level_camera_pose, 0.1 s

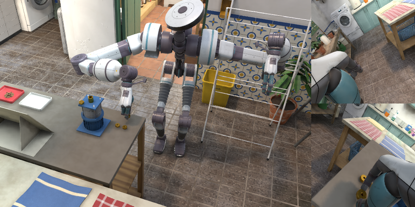R -121 1206 1386, 0 100 0, -20 0 -98, 9, tips 21 37 153, 23 80 154, 9 54 84. L 661 995 1446, 0 100 0, 17 0 98, 119, tips 21 14 152, 30 -130 154, 6 -130 154. Base. Camera 1253, 2 63 78, 100 -4 0
R470801597500600500480500402009t500500500i500500500m500500500 L665749612500600500517500598119t500500500i500500500m500500500 B500500500

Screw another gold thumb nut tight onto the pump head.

R465790596500600500496500400000t501512497i502487497m500500496
